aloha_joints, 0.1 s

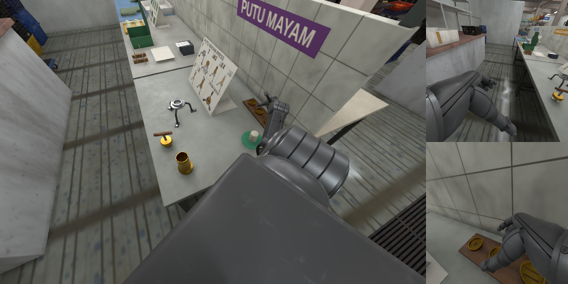R joints 4 15 68 94 12 -51 49, 320 -707 104, 72 -18 -67, -22 -98 2, 48, tips 12 -2 104, 12 80 106, 5 36 63, -8 34 55, -18 33 50. L joints 21 100 -34 126 108 -20 38, 443 271 280, 6 -71 -71, -100 -9 1, 81, tips 13 10 103, 18 -89 104, 3 -90 105, -11 -90 102, -24 -88 86. Torso joints 790. Base. Camera 100 -53 629, 38 -42 -82, -74 -68 0
[0.375, 1.750, -0.597, 2.198, 1.888, -0.349, 0.672, 1.00, 0.013, 0.010, 0.103, 0.018, -0.089, 0.104, 0.003, -0.090, 0.105, -0.011, -0.090, 0.102, -0.024, -0.088, 0.086, 0.068, 0.259, 1.189, 1.643, 0.217, -0.896, 0.855, 0.60, 0.012, -0.002, 0.104, 0.012, 0.080, 0.106, 0.005, 0.036, 0.063, -0.008, 0.034, 0.055, -0.018, 0.033, 0.050, 0.790, 0.000, 0.000, 0.000]

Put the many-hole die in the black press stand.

[0.376, 1.750, -0.596, 2.198, 1.888, -0.351, 0.672, 1.00, 0.013, 0.010, 0.103, 0.018, -0.089, 0.104, 0.003, -0.089, 0.105, -0.011, -0.090, 0.102, -0.024, -0.088, 0.086, 0.040, 0.339, 1.178, 1.439, 0.309, -0.811, 0.777, 0.60, 0.012, -0.002, 0.105, 0.012, 0.080, 0.106, 0.005, 0.037, 0.063, -0.009, 0.034, 0.055, -0.018, 0.033, 0.050, 0.790, 0.000, 0.000, 0.000]
